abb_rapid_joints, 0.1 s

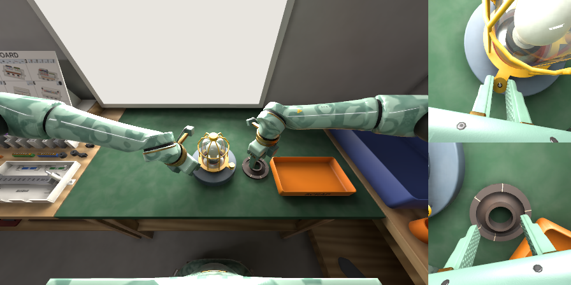R joints 102 36 -113 103 -117 82 4, 478 -170 61, 1 -1 -100, 65 -76 1, 60. L joints 105 33 -120 121 -140 58 44, 449 74 69, 31 -29 -90, -69 -73 0, 19. Torso joints 293. Base. Head 0 49. Camera 162 1 526, 66 0 -75, 0 -100 0
T_ROB_R: MoveAbsJ [101.7,36.2,-112.6,103.2,-117.1,82.3,3.6], vmax, fine, tool0;
T_ROB_R: g_MoveTo 60.4;
T_ROB_L: MoveAbsJ [104.9,33.2,-119.9,121.4,-139.6,57.6,43.6], vmax, fine, tool0;
T_ROB_L: g_MoveTo 18.7;
Set_torso [293.1];
Set_base [0.0,0.0,0.0];
Set_head [-0.1,48.8];

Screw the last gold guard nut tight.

T_ROB_L: MoveAbsJ [108.8,34.3,-124.5,117.3,-120.6,43.2,15.5], vmax, fine, tool0;
T_ROB_L: g_MoveTo 0.0;
Set_base [-0.1,-0.1,0.0];
